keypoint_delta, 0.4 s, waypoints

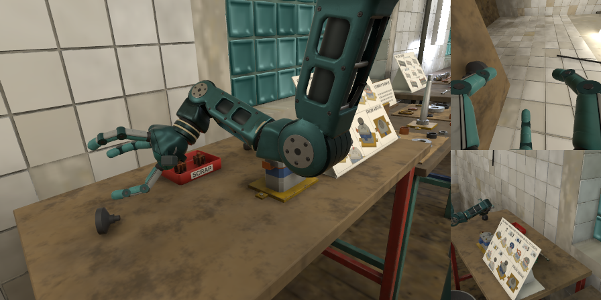R -251 196 515, -96 17 -24, -26 -86 44, 106, tips 0 -65 152, 52 30 152, -52 30 153. Base. Camera 346, -3 34 94, 100 8 0

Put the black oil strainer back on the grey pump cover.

R476476499513516539516555425t500513500i484490500m516490500
